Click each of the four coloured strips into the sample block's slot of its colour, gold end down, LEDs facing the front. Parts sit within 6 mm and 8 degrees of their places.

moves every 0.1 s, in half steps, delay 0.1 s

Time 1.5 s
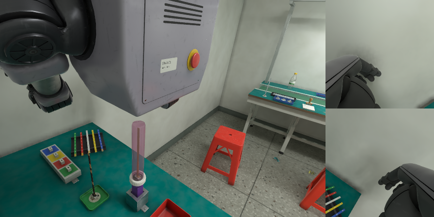C526 R432574469500600500423500563096t515488623i526605624m505606625r484606622l460602603e511578443 L347553422500600500577500437096t515512623i526395624m505394625r484394622l460398603e419556377

hold
R500494500 L500494500
R500480500e500482500 L500482500e500482500
R500464500e500464500 L500464500e500464500
R500450500e499452502 L500450500e499452502
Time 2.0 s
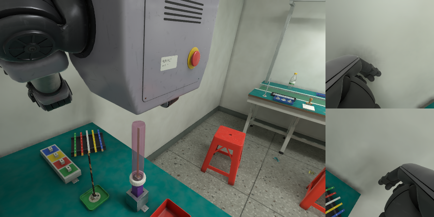C526 R432571469500600500423500563096t515488623i526605624m505606625r484606622l460602603e511577443 L347551422500600500577500437096t515512623i526395624m505394625r484394622l460398603e419555377

R500450500e496454505 L500448500e497452503
R500452500e497456503 L500452500e499454502
R500458500e500456500 L500458500e500456500
R500466500e504460495 L500466500e503460497
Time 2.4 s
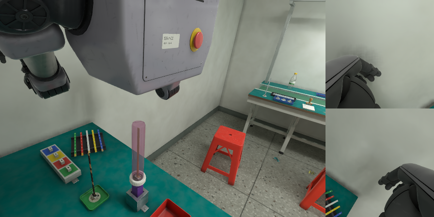C526 R432559469500600500423500563096t515488623i526605624m505606625r484606622l460602603e510565444 L347539422500600500577500437096t515512623i526395624m505394625r484394622l460398603e419543378

R500478500e506470492 L500478500e504470495
hold
hold
hold
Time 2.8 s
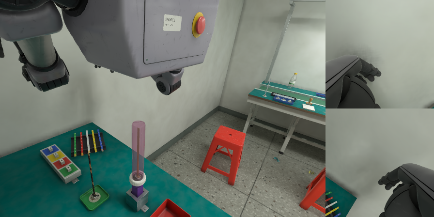C526 R432557469500600500423500563096t515488623i526605624m505606625r484606622l460602603e511561443 L347536422500600500577500437096t515512623i526395624m505394625r484394622l460398603e419539377

hold
hold
B499497499
B495488495
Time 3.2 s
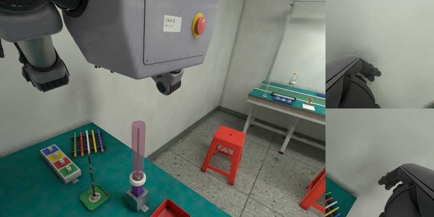C526 R432556469500600500423500564096t515488623i526605624m505606625r484606622l460602603e512561443 L348536422500600500577500437096t515512623i526395624m505394625r484394622l460398603e420539377

B490475490
B484463484
B479452480
B476446478
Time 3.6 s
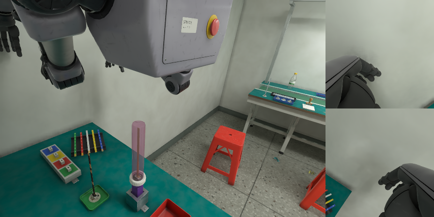C526 R447556477500600500425500566096t515488623i526605624m505606625r484606622l460602603e522561447 L361536433500600500575500434096t515512623i526395624m505394625r484394622l460398603e429539384

B475443477
B475441475
B476444476
B479451480
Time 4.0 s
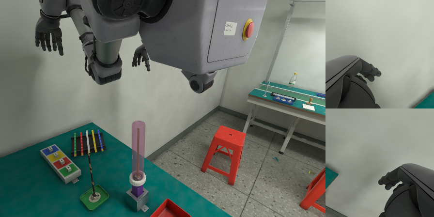C526 R480556492500600500430500571096t515488623i526605624m505606625r484606622l460602603e552561456 L391536454500600500570500429096t515512623i526395624m505394625r484394622l460398603e454539400

B483462484
B488472488
B494485493
B499496496
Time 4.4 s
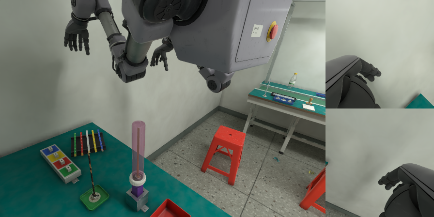C526 R501556500500600500433500574096t515488623i526605624m505606625r484606622l460602603e574561462 L410537465500600500567500426096t515512623i526395624m505394625r484394622l460398603e473539410

B502503491
B504505480
B506506468
B508508458
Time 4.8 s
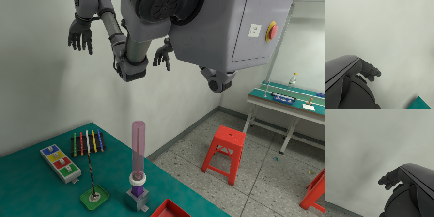C526 R504556501500600500436500577096t515488623i526605624m505606625r484606622l460602603e577561461 L412536471500600500564500423096t515512623i526395624m505394625r484394622l460398603e474539413

B511510448
B512511441
B514512434
B515513427
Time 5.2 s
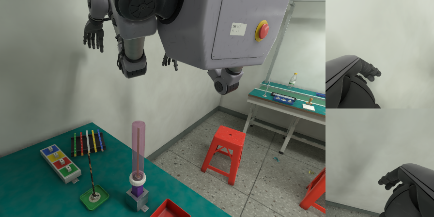C526 R518556507499600500449500586096t515488623i526605624m505606625r484606622l460602603e583561456 L422536491500600500551500414096t515512623i526395624m505394625r484394622l460398603e475539423

B516514423
B516515419
B516515420
B517515419
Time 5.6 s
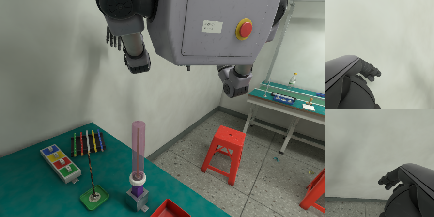C526 R542556511499600500473500596096t515488623i526605624m505606625r484606622l460602603e592561444 L446536520500600500527500404096t515512623i526395624m505394625r484394622l460398603e479539443

B517515421
B516515424
B514514428
B513512434
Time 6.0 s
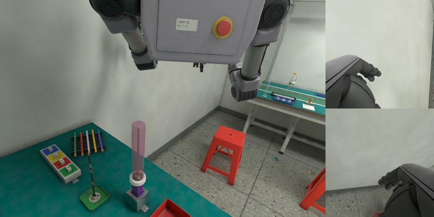C526 R561556509499600500493500600096t515488623i526605624m505606625r484606622l460602603e596561436 L468536538500600500508500400096t515512623i526395624m505394625r484394622l460398603e484539454

B512510443
B510509451
B508508461
B505506471
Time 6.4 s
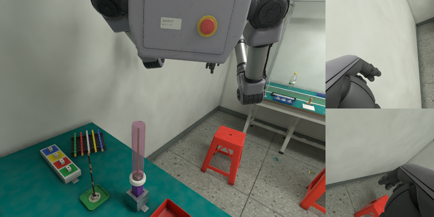C526 R576556506499600500509500600096t515488623i526605624m505606625r484606622l460602603e599561426 L489536549500600500491500400096t515512623i526395624m505394625r484394622l460398603e492539464

B503504482
hold
hold
hold
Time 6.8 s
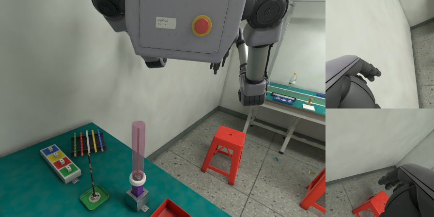C526 R580556504500600500513500599096t515488623i526605624m505606625r484606622l460602603e599561423 L495536551500600500487500401096t515512623i526395624m505394625r484394622l460398603e495539467

hold
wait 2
Lr501508501l500501501
Lr503538496l504520506
Lr505563470l511551497
